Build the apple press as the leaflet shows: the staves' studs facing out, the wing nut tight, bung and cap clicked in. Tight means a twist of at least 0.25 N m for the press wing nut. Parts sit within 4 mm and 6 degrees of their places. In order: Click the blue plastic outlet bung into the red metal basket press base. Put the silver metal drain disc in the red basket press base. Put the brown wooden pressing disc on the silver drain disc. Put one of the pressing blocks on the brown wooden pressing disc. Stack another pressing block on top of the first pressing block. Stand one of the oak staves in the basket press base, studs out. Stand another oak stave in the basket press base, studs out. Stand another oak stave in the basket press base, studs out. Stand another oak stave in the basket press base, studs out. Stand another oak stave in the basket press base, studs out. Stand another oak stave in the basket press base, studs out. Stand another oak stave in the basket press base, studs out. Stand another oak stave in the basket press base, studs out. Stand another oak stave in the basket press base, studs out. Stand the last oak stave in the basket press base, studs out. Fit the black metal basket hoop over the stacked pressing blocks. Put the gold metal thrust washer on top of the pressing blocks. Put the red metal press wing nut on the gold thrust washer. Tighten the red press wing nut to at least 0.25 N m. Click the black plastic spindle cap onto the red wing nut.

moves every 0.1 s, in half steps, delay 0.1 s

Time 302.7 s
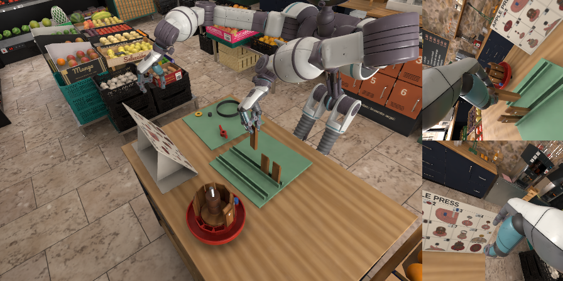C543 R418650512500600501403500476043t521514654i521601655m508554593e481610628 L528670452514588454586512549000t521458653i524430655m509445580e606573411

L478384470500544503500e624508450
L467398448500544503500
L455408431500544503500
L446434414502544504500e598536463
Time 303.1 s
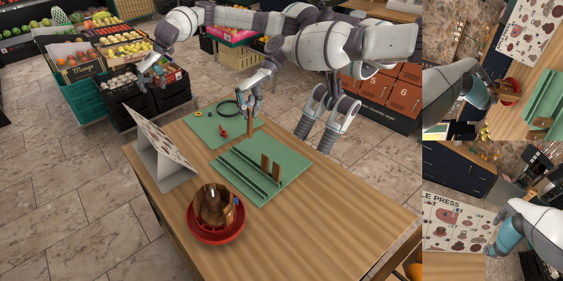C543 R418650511500600501403500476043t521514654i521601655m508554593e481610628 L522647444498587451597514520001t521458653i524430655m509445579e630571403

L440454402502544504500e583544466
L439476390502546504500e568550469
L438492388502546504500e549552473
L443502389502544504500e533548478
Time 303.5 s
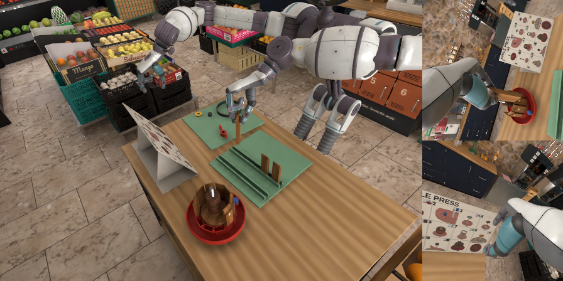C543 R418650512500600501403500476043t521514654i521601655m508554593e481610628 L509638425482587455598515488001t521458653i524430655m509445579e647579396

L447508392502542504500e518546481
L451512400503538505500e504538485
L457516410503534505500
L460518415502532504500
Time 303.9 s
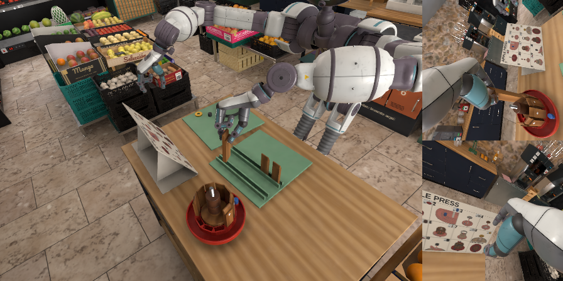C543 R418650511500600501403500476043t521514654i521601655m508554593e481610628 L499639404468587463591517461001t521458653i524430655m509445579e651587393

L462522416500532503500
L461524413500534503500
L461528411502536504500
L460534402503538502500e434580494
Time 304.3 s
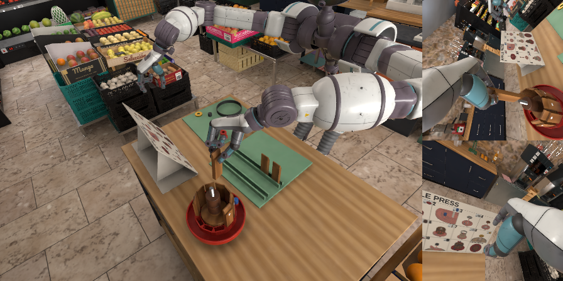C543 R418650512500600501403500476043t521514654i521601655m508554593e481610628 L491643387459587473579518441001t521458653i524430655m509445579e645600389

L462542399502540501500e416574503
L467548406500538503500e406566510
L473554415500536503500e398556519
L488570432500536503500e405552524
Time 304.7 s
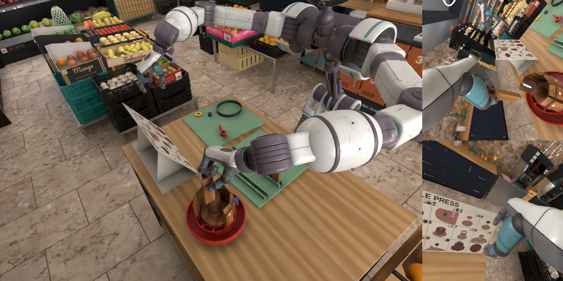C543 R418650511500600501403500476043t521514654i521601655m508554593e481610628 L483652367452587487560521422001t521458653i524430655m509445579e629616389

L506592454500538500500e411560526
L520608480500538500500e436572523
L529614508500534500500e467568512
L529612518498526499500
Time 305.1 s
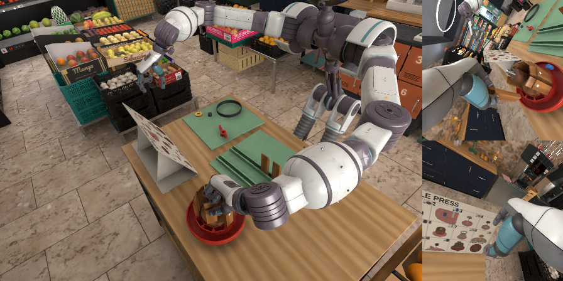C543 R418650512500600501403500476043t521514654i521601655m508554593e481610628 L485671360449586502536523410001t521458653i524430655m509445579e611629394

L521594519497516498500
L510572513500508497500
L503548505
L499524502
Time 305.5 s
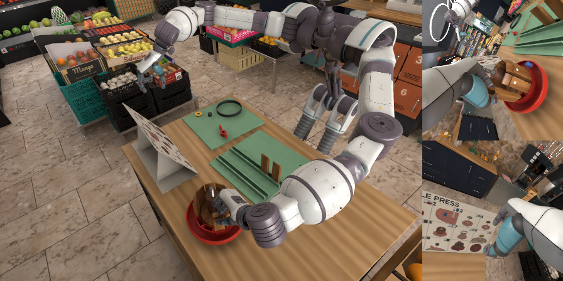C543 R418650511500600501403500476043t521514654i521601655m508554593e481610628 L489689363449586507527523406001t521458653i524430655m509445579e610640395

L500510500
hold
hold
hold
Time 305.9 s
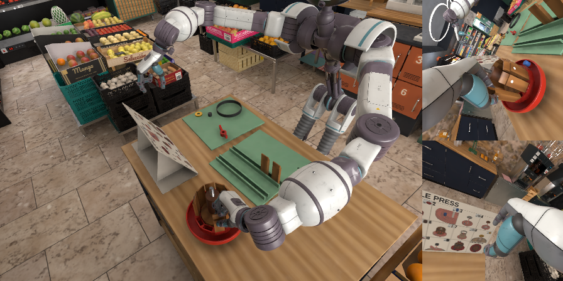C543 R418650512500600501403500476043t521514654i521601655m508554593e481610628 L489691363450586507527523406001t521458653i524430655m509445579e609641395

hold
L500500503t503485496m500499499
L499500507
L497500510498498499500
L497500510
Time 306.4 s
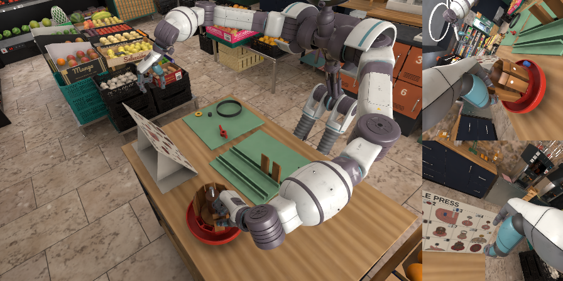C543 R418650512500600501403500476043t521514654i521601655m508554593e481610628 L489691364450586507527523406001t522458653i524430655m509444579e610641395

L498502509
L498506506
L499508504e498498499
L499510502e497498500
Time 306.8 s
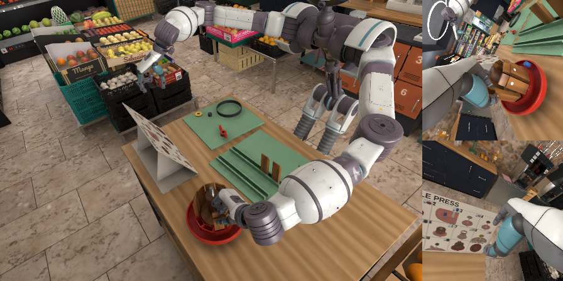C543 R418650512500600501403500476043t521514654i521601655m508554593e481610628 L488692365450587505528522407001t522458653i524430655m509444579e611642395

L500510500
L502512501
L500510500
L500510500
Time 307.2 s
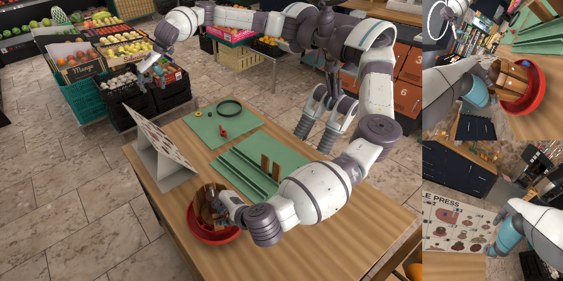C543 R418650512500600501403500476043t521514654i521601655m508554593e481610628 L488694366450587506528522407001t522458653i524430655m509444579e611642395

L499510504
L499506507503500500500
L498504509
L498506509
